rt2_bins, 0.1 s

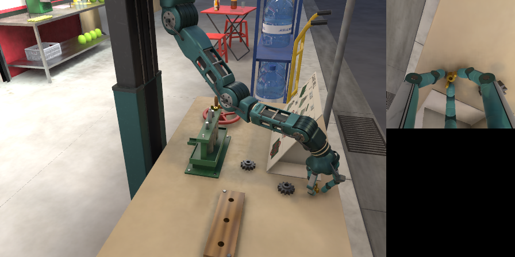R 626 -170 17, 2 7 -100, -100 -6 -2, 30, tips 0 -22 152, 21 12 152, -20 12 152. Base. Camera 517 -1069 719, -30 81 -49, 94 34 -2

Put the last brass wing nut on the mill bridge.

0 128 128 128 128 128 128 216 128 129 128 127 127 128 129 127 128 128 128 128
